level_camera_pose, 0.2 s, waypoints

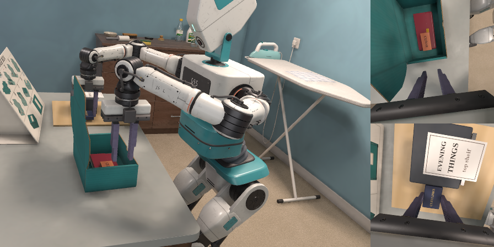R -359 593 1476, 0 100 0, 93 0 36, 54. L -118 488 925, 0 100 0, 92 0 40, 36. Base. Camera 625, 5 37 93, 99 -14 0
R410648619500600500593500536054 L471622481500600500592500540036 B500500500

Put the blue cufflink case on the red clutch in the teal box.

R410642619500600500593500536047
